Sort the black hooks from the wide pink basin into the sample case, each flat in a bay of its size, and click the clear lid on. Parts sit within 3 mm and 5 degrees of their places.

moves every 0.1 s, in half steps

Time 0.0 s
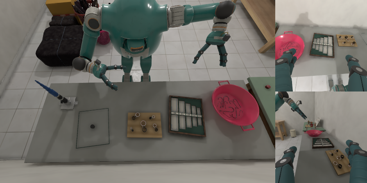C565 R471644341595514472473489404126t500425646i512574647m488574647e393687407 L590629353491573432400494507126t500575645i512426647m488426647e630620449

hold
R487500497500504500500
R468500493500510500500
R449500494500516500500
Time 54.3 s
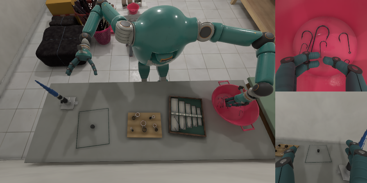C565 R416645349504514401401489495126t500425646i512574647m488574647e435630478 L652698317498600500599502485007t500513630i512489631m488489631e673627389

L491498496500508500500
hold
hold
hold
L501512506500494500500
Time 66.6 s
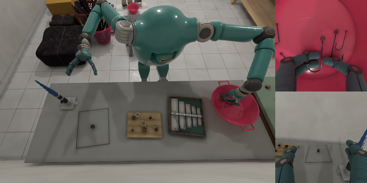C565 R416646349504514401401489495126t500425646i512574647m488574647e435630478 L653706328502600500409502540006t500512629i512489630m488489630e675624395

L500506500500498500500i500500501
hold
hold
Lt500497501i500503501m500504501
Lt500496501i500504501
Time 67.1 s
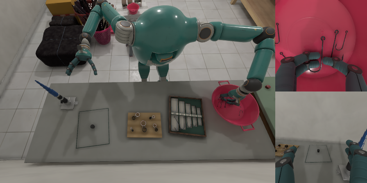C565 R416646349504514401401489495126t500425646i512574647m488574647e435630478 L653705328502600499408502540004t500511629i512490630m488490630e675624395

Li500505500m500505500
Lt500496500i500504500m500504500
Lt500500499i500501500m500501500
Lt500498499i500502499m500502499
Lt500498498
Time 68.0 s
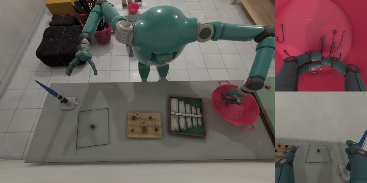C565 R416645349504514401401489495126t500425646i512574647m488574647e435630478 L652701328502600500408502540000t500508629i512494630m488494630e675622396

L500476500
hold
hold
hold
L489488498500504500500
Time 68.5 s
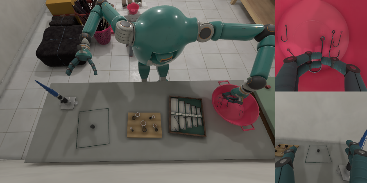C565 R416645349504514401401489495126t500425646i512574647m488574647e435630478 L652699328502600500408502540000t500508629i512494630m488494630e675621396

L477474497500512498500
L458462496495536497500
L443454495492560494500
L431450494487574491500
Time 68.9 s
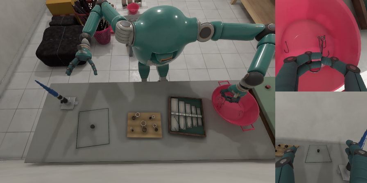C565 R416645349504514401401489495126t500425646i512574647m488574647e435630478 L642690327505600494427507567000t500508629i512494630m488494630e674620395

L422456494485580489500
L416470493485582487500
L412484492486582485500
L409494491488580484500e487534447
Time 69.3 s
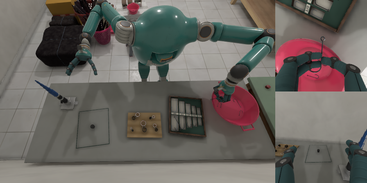C565 R416645349504514401401489495126t500425646i512574647m488574647e435630478 L626684325507598481473520594000t500508629i512494630m488494630e673623390

L407498491490580486500
L407502489495582489500
L407506489502582489500
L409510489505582488500
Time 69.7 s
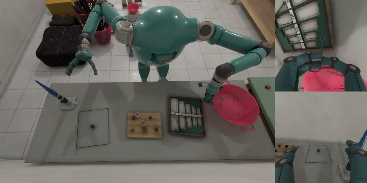C565 R416645349504514401401489495126t500425646i512574647m488574647e435630478 L602685322501597475543522588000t500508629i512494630m488494630e668633376

L408514487509582487500
L411518488514582488500
L413524488518582490500
L415528488519580491500
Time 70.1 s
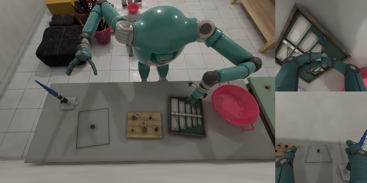C565 R416645349504514401401489495126t500425646i512574647m488574647e435630478 L582690320497599487588509547000t500508629i512494630m488494630e655641358

L415530488519580491500
L420530490515578494500
L428530491512570497500
L447528492506546499500
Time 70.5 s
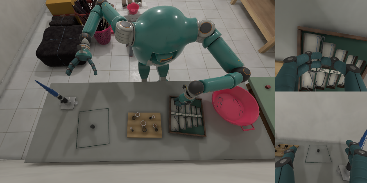C565 R416646349504514401401489495126t500425646i512574647m488574647e435630478 L567695318497600499600503500000t500508629i512494630m488494630e638646345

L466524496502524500500
L484514500
hold
L500500500
hold
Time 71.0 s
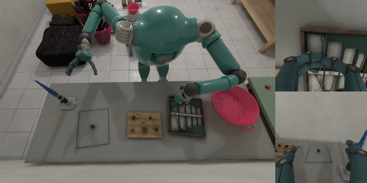C565 R416645349504514401401489495126t500425646i512574647m488574647e435630478 L562699318498600500599502489000t500508629i512494630m488494630e634648343

hold
L500504498
L500510498
L498512499
L498510500
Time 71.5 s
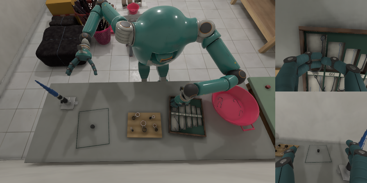C565 R416645349504514401401489495126t500425646i512574647m488574647e435630478 L562701317498600500599502489000t500508629i512494630m488494630e634649343

L500506500
hold
hold
Lt500498499
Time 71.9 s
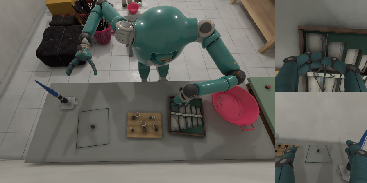C565 R416645349504514401401489495126t500425646i512574647m488574647e435630478 L562701317498600500599502489000t500508629i512494630m488494630e634650343

Lt500499500i500501500m500501500
Lt500501500i500499500m500499500
Lt500502500i500497500m500497500
Lt500504500i500496500m500496500
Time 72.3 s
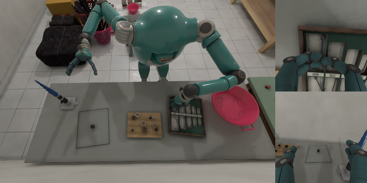C565 R416645349504514401401489495126t500425646i512574647m488574647e435630478 L562701317498600500599502489000t500509629i512492630m488492630e634650343

Lt500503500
hold
Li500498500m500498500
L502498500i500499500m500499500
L509484502500496500500e508484500
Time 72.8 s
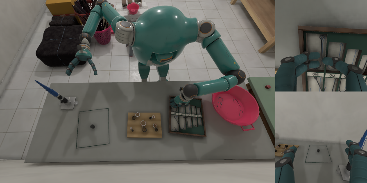C565 R416646349504514401401489495126t500425646i512574647m488574647e435630478 L562701317498600500599502489005t500512629i512489630m488489630e634650343

L519470504498484500500
L545466508494458501500
L568466510491432504500
L583470513487420507500
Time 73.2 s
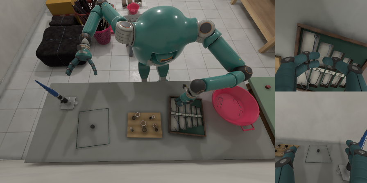C565 R416646349504514401401489495126t500425646i512574647m488574647e435630478 L572694319497600495598504519006t500512629i512489630m488489630e643645348

L590474515483414508500
L592476515483412508500
L592476515486412510500
L592476513488412511500
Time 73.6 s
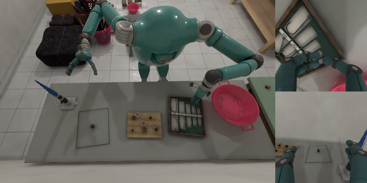C565 R416645349504514401401489495126t500425646i512574647m488574647e435630478 L592688322498598480565516574006t500512629i512489630m488489630e660640364

L594478513493410512500e554452580
L595486512499410513500
L595494512503410512500
L595502512509412512500
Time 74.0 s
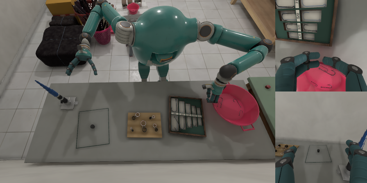C565 R416645349504514401401489495126t500425646i512574647m488574647e435630478 L610685324503597478511522597006t500512629i512489630m488489630e671630381

L595508512513412513500
L593518511515412513500
L586530508515414513500
L580540508515416511500
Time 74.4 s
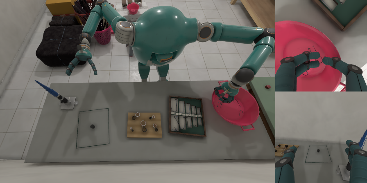C565 R416645349504514401401489495126t500425646i512574647m488574647e435630478 L631688327504599491446510583006t500512629i512489630m488489630e674623392

L574544509512424507500
L555538507507448502500
L536528506502472500500
L519516504
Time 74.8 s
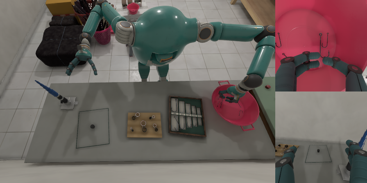C565 R416645349504514401401489495126t500425646i512574647m488574647e435630478 L646697329502600500412502547006t500512629i512489630m488489630e675622396

L506506501500498500500
hold
hold
hold
hold
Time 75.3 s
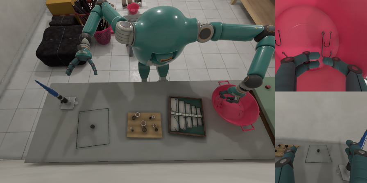C565 R416645349504514401401489495126t500425646i512574647m488574647e435630478 L647698329502600500412502547006t500512629i512489630m488489630e675622396

L494510493
L493524487
L495532487
L496532493
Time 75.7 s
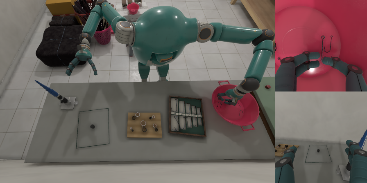C565 R416646349504514401401489495126t500425646i512574647m488574647e435630478 L646702327502600500412501547006t500512629i512489630m488489630e674626394

L497526497
L498518499e499502494
Le499496496
L500506500
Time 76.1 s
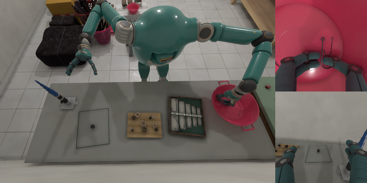C565 R416646349504514401401489495126t500425646i512574647m488574647e435630478 L645706326502600499412502547005t500511628i512490630m488490630e674628392

Lt500501501i500499501
Lt500501502m500499501
Lt500497501i500503501m500503501
Lt500496501i500504501m500504501
Lt500496501
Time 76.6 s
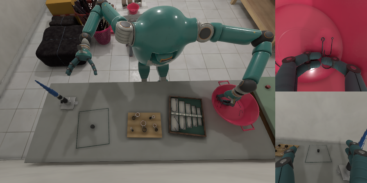C565 R416646349504514401401489495126t500425646i512574647m488574647e435630478 L645706326502600499412502547001t500509629i512492630m488491630e674628392

Lt500496501i500504501m500505501
Lt500501500i500501500m500501500
Lt500499499i500501499m500501499
L500506502i500502498m500501498
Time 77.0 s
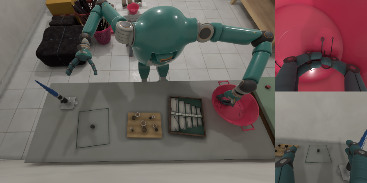C565 R416646349504514401401489495126t500425646i512574647m488574647e435630478 L645706326502600499412502547000t500508629i512494630m488494630e674628392

L499496502t500498499i500502499m500502499
L499484502
L500470500
L500466500
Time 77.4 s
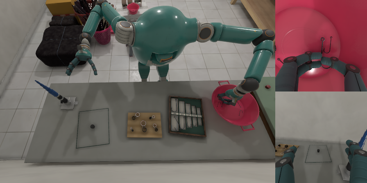C565 R416645349504514401401489495126t500425646i512574647m488574647e435630478 L645701326502600499412502547000t500508629i512494630m488494630e674626393

L500478500
hold
hold
L489486498500506500500
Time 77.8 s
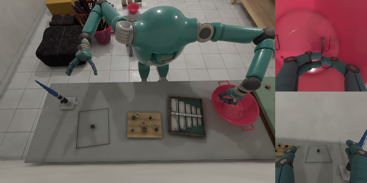C565 R416645349504514401401489495126t500425646i512574647m488574647e435630478 L645699326502600500412502547000t500508629i512494630m488494630e674625393

L476470495498516499500
L461456493495540497500
L447448492493566496500
L434452491490582492500
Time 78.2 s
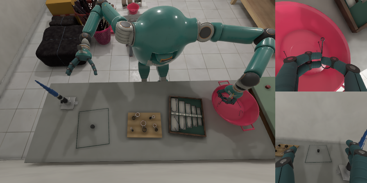C565 R416645349504514401401489495126t500425646i512574647m488574647e435630478 L637691325503600495429505571000t500508629i512494630m488494630e674624391

L423462490487586491500
L417478487487588491500
L412490486487588491500
L410498487489588490500
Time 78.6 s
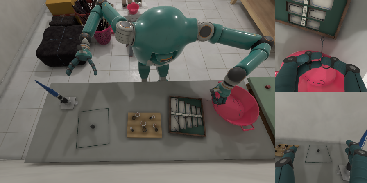C565 R416645349504514401401489495126t500425646i512574647m488574647e435630478 L619685322503599483489517598000t500508629i512494630m488494630e671629383

L410502487494588491500e471534437
L410504487500588490500e462532429
L412506484502588491500e456534428
L412514484508588492500e449534426
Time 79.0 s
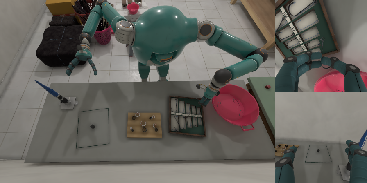C565 R416645349504514401401489495126t500425646i512574647m488574647e435630478 L597686318497598482561516578000t500508629i512494630m488494630e664637368

L414520484511588493500
L416526483513590495500
L418532485513588495500
L420534484511586495500
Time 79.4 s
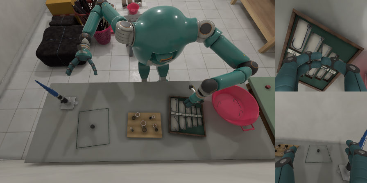C565 R416645349504514401401489495126t500425646i512574647m488574647e435630478 L578692315494600495597507524000t500508629i512494630m488494630e650644353

L429532486507578496500
L446530490504554499500
L466528494500528502500
L483516498
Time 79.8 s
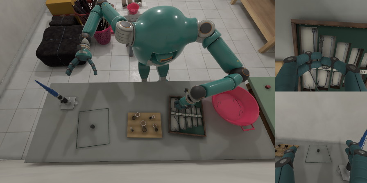C565 R416646349504514401401489495126t500425646i512574647m488574647e435630478 L567699313494600500599506490000t500508629i512494630m488494630e638648345

L496504501500502500500
hold
L500500500
hold
L500504500
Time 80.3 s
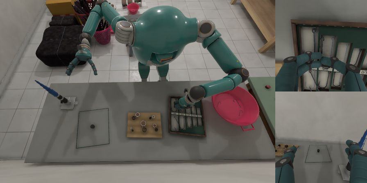C565 R416646349504514401401489495126t500425646i512574647m488574647e435630478 L567699313494600500599506489000t500508629i512494630m488494630e638648345

L500510500
L500512500
L500510500
L500506500
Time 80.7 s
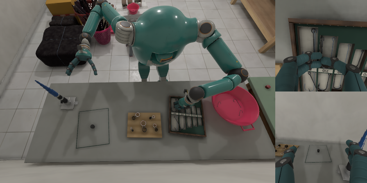C565 R416645349504514401401489495126t500425646i512574647m488574647e435630478 L567701313494600500599506489000t500508629i512494630m488494630e638649345

hold
hold
Li500501500m500501500
Lt500499500
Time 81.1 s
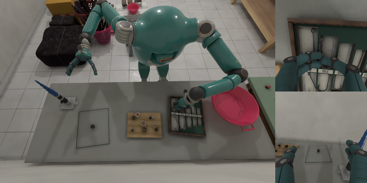C565 R416645349504514401401489495126t500425646i512574647m488574647e435630478 L567701313494600500599506489000t500508629i512494630m488494630e638650345

Lt500501500i500499500m500499500
Lt500503500i500498500m500498500
Lt500504500i500496500m500496500
Lt500503500i500496500m500496500
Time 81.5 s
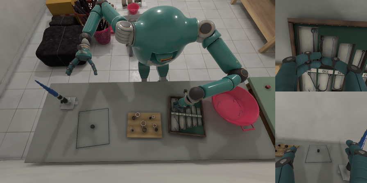C565 R416645349504514401401489495126t500425646i512574647m488574647e435630478 L567701313494600500599506489002t500511629i512492630m488492630e638650345

hold
hold
L500498500
L506486501
